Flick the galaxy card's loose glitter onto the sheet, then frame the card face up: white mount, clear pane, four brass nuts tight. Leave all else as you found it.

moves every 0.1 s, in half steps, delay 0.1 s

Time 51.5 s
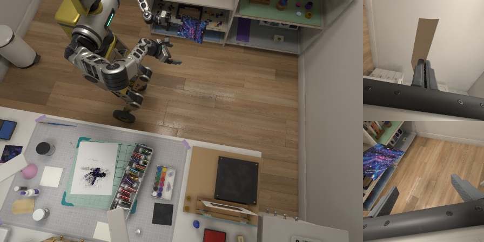C572 R495734425569566531541500409110e442662347 L503748488597500477500400500001e421726563

L502500498 B511500499
B518500500
L502500500 B524500500
L500500502498502500500 B530500500
B535500500
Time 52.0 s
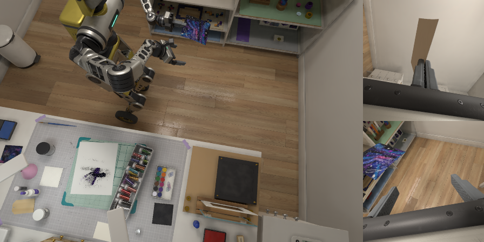C572 R504734423569565531541500409110e452662345 L512748485597500476500400500001e431726560

L502502500 B540500500
B545500500
B550500500
B555500499
B559500499
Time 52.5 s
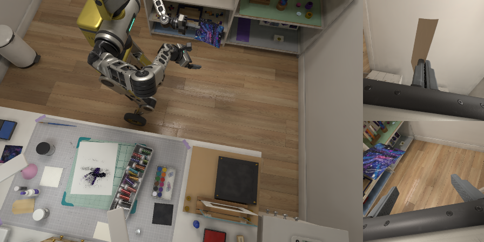C572 R530734416569565531541500409110e476662338 L538748478597500475500400501001e456726554

B562500500
R500500500 B565500500
B568500500
B570500500
B572500499
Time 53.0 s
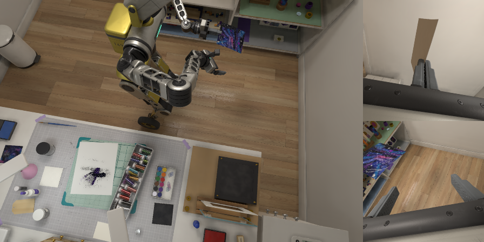C572 R561734408569565531541500409110e511662329 L570748470597500475500400500001e491726545

B573500499
B573500500
B573500500
B572500500
B571500499
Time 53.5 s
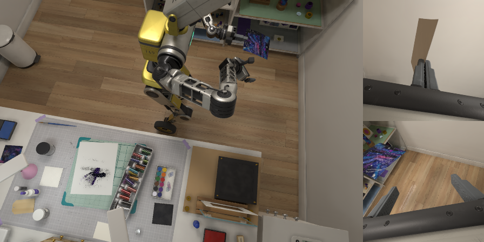C572 R600734398569566531540500409110e550662319 L608748460597500475500400500001e530726535

B570500499
B568500500
B566500500
B562500500
B558500500
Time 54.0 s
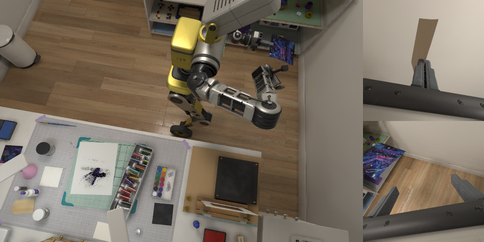C572 R636734388569566530540500408110e585662310 L645748451597500475500400500001e566726526

B554500500
B550500499
B546500499
B541500500
B535500500
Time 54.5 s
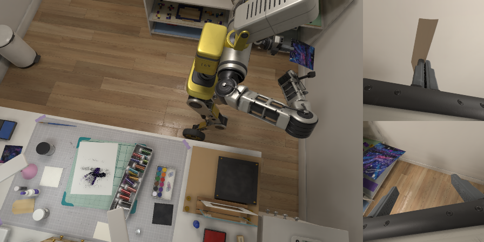C572 R663734381569566530540500408110e611662303 L672748444597500475500400500001e592726519

B529500500
B523500500
B517500500
B511500500
B505500500
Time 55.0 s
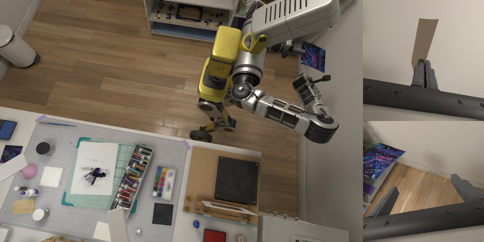C572 R676734378569566530540500408110e622662300 L685748440597500475500400500001e603726516

B501500497
B500500491
B501500484
B501500477
R500500498 L500500498 B501500470
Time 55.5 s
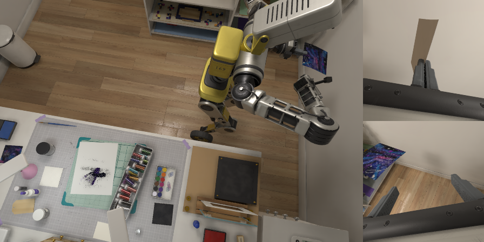C572 R675734373570566527536500407110e618662298 L687748435596500471500400501001e608726515

L500498498 B501500464
B501500458
B501500451
R500500498 B501500445
L500500498 B501500440
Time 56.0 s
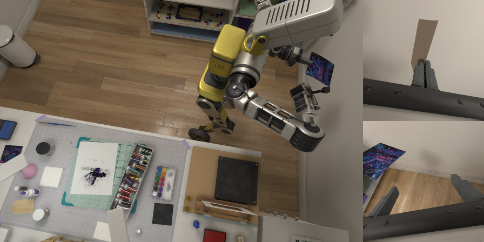C572 R670734358574565517522500402110e600662291 L691748417590500457500400501001e628726506

B501499435
B501499431
B501500427
B501500424
B501500421
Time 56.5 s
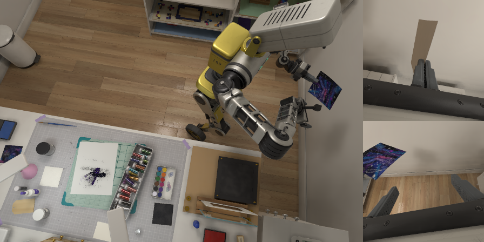C572 R656734333576565497496500400110e570662287 L692748385576500435500400501001e654726487

R500500498500502500500 B501500419
B501500417
L500500500 B502500416
B502500416
R500500500 B501500416
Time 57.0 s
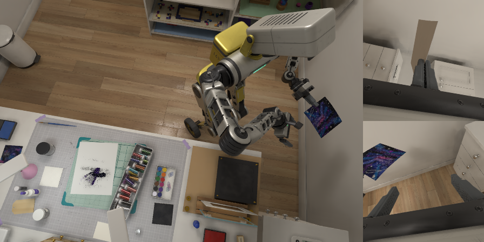C572 R632734309571565473465500406110e536662292 L682748348553500415500400501001e678727456

B501500417
B501500419
B501500421
B501500424
B502500427
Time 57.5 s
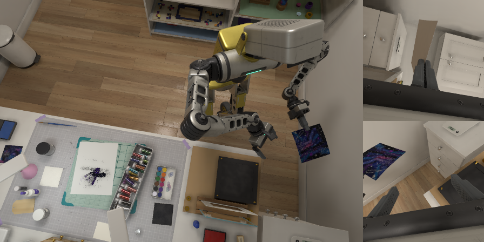C572 R602734294559565453438500422110e506662307 L661748316524500403500400500001e690727421

B502500431
B501500435
B500500440
B501500445
R502500500 B501500451
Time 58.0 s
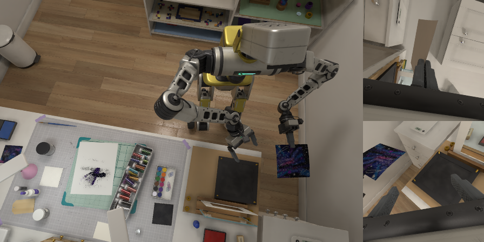C572 R575734290546565440420500439110e486662325 L638748296499500400501400500001e692727392

L502500500 B501500457
B500500464
B500500470
B501500477
R502500500 B501500484
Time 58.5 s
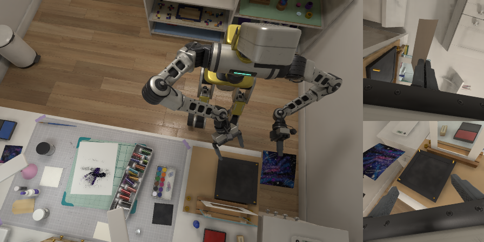C572 R560734290537565434413500451110e477662337 L623748287485500401501400500001e691726376

R502500500500498500500 L502500502 B500500492
L502500502500500498500
hold
hold
hold
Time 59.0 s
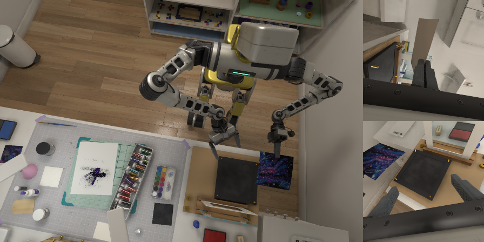C572 R558734290536565433412500452110e476662338 L621748286483500401500400500001e691726374

hold
hold
hold
R496500499 L481504498
R491500498 L460508496
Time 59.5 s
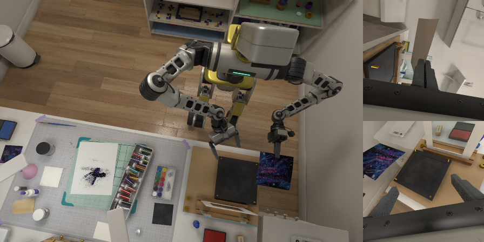C572 R558734290536565433412500453110e476662338 L620748286483500401500400500001e689728374

R489500498 L437510492
R491502498 L418512490502500500500
R491502498 L410514489
R489500498 L410516489502500500500
R489500498 L416520488504500499500
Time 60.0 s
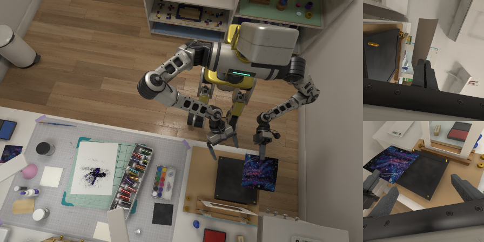C572 R555734289536565433412500452110e474662340 L599752284484501401500400499001e670750373

R489500498 L424524487504500499500e430546477
R491502498 L438534486506500499500
R491502498 L454542485508500498500
R489500498 L469540488508502500500
R489500498 L478528490506502501500
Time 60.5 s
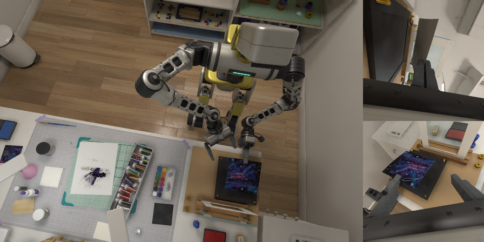C572 R552734289536565433412500453110e472663341 L583761280484507402499400493001e655758368

L489516496504500499500
hold
hold
hold
hold
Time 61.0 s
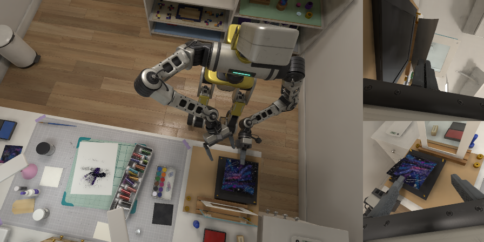C572 R552734289536565433412500453110e471663342 L582763279484509402498400492001e654759368

hold
hold
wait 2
R500500502 L500510498504500499500
L499524496510502498500
L497538495518502496500
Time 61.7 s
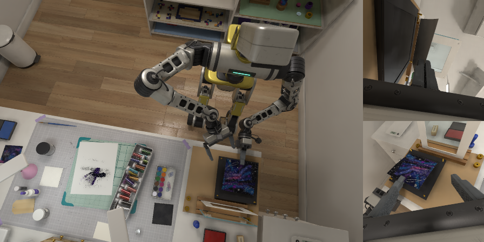C572 R552734289536565433412500453110e471663342 L582765279484512402498401488001e654759368

L498548492524500495500
L498548492528500497500
L499544494530500496500
L499528494520500496500
L498510492508500498513
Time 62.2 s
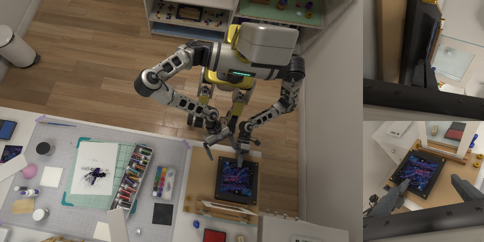C572 R552734289536565433412500453110e471663342 L581776277484534407494406467003e652759365

L498496492
L499494494
L499496494508500498500
L500498498516500497500
L500500500524500497500
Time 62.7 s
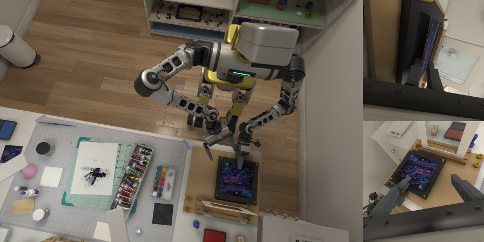C572 R552734289536565433412500453110e471663342 L581775276485542410493409459014e652759362

L500502502530500496500
L500500510527500495500
L502498522520500496500
L504496532
L507494535
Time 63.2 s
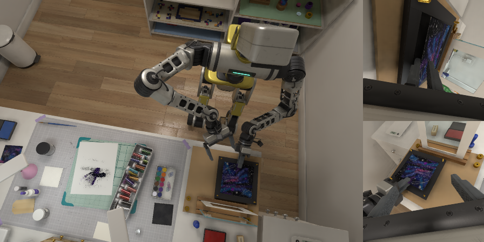C572 R552734289536565433412500453110e471663342 L582775280486557419490418444014e651758358

L506496529
L504496520500500500500
L502498512
hold
hold
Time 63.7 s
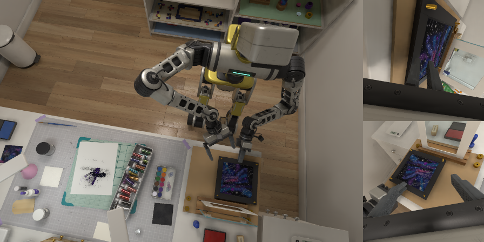C572 R552734289536565433412500453110e471663342 L583774285486557419490418443014e653758361

hold
L500490500497502495500
L502478502491502487500
L503466504486504478500
L503458504484506473500
L504456501484506471500
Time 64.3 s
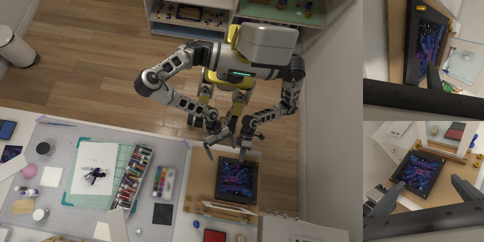C572 R552734289536565433412500453110e471663342 L583767285492551415476416451014e652758359

L503460495482506471503
L502466487482506471500
L502470479482506471505
L502478469482508471500
L503484463482508471505e506486466
